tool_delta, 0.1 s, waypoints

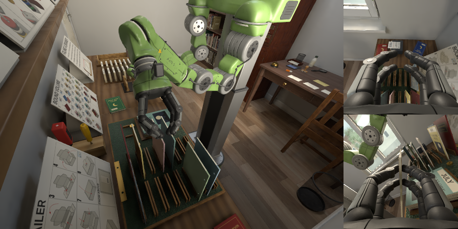R -93 484 770, 55 -2 -83, -66 59 -45, 0, tips 19 -7 145, 18 7 145, -18 7 146, -18 -7 146. L -4 280 255, 31 64 -70, -92 0 -40, 13, tips 18 15 147, 18 -14 147, -18 -15 146, -18 15 147. Base. Camera 695, 3 66 75, 100 -5 0

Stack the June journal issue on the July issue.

R486550492492509557500t500523487i500468479m500467479r500534477 L500500501500500500501t500500500i500500500m500500501r500500500 B500500500
